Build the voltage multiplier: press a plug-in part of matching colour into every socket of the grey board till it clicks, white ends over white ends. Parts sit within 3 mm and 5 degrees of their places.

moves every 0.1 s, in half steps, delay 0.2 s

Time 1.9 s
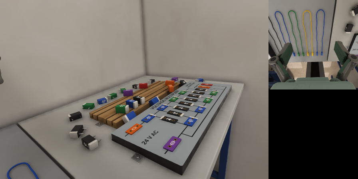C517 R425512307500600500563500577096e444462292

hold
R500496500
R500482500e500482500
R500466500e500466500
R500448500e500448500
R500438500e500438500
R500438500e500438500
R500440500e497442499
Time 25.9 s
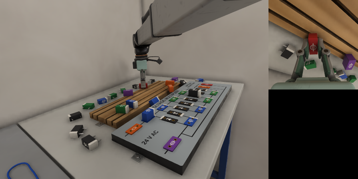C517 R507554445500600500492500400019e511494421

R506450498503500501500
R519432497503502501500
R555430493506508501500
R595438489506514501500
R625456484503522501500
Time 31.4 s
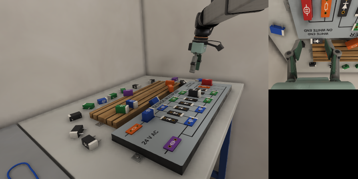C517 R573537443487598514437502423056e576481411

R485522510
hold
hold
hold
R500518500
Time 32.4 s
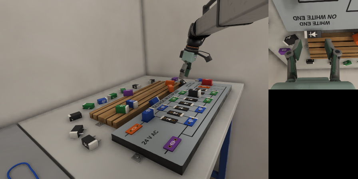C517 R563548449479596517437500423056e572490414

R497522502
hold
R500504500
R500502500500500500474
hold
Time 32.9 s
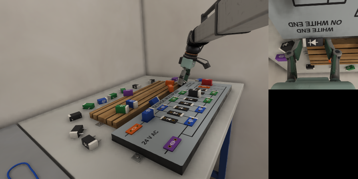C517 R562555450479596518436500423056e571498415

hold
hold
hold
hold
hold
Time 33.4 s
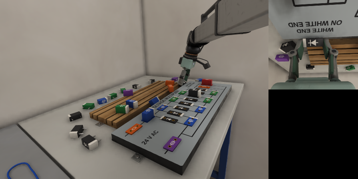C517 R562555450479596518436500423045e571498415

hold
R500490500
R500474500
R501448494
R502430485503496498500
R504424455510482489500
R507432425515462479500
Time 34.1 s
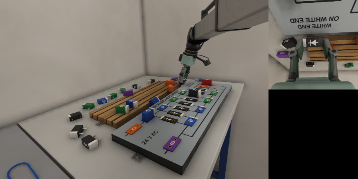C517 R562550449479596518436500423045e571494415

R506448409519438467500
R505464407518420458500
R506478413514410451500
R504486417510404449500
R504492421506402446500
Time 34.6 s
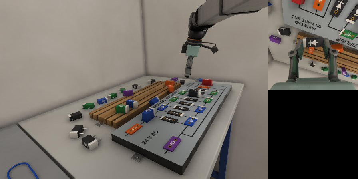C517 R564538433492597523473520406045e566482397

R504498421501402445500
R506506423496404446500
R505516426490406447500
R504536436488424458500
R504552447488444470500
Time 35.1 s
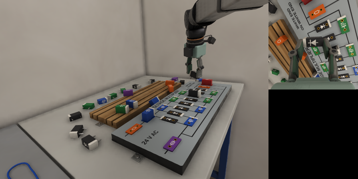C517 R565537415513595527551517416045e556481376

R503554467491468482500
R500542486
R500526496
hold
hold
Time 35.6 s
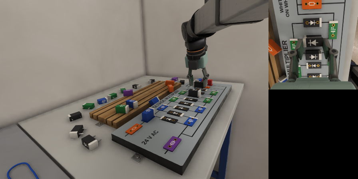C517 R565546406522594527578500437045e552490366

hold
R498502501
R497504502500502500500
R497510502
R498516501
R501520502
R501524502499500503500
